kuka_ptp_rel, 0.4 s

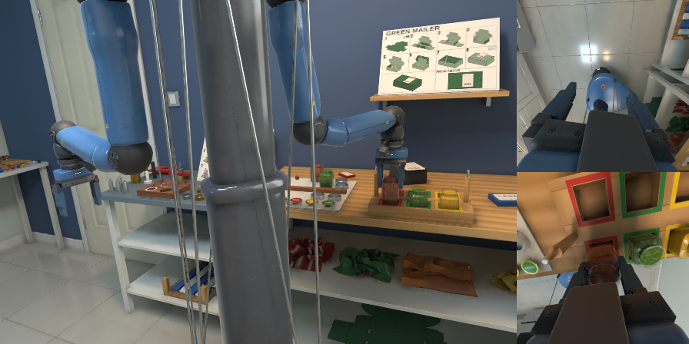R joints 84 3 93 0 -96 -39, 117 -588 904, 0 0 -100, -72 -70 0, 55. L joints 31 -7 111 0 -104 0, 345 375 946, 0 0 -100, 52 -86 0, 94. Torso joints 830. Base. Camera -803 215 1284, 91 -33 -26, -36 -93 -7

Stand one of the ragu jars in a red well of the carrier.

R: PTP_REL {A1 0.03, A2 0.16, A3 -4.70, A4 -0.02, A5 4.51, A6 0.44}
R: GRIP(49.8)
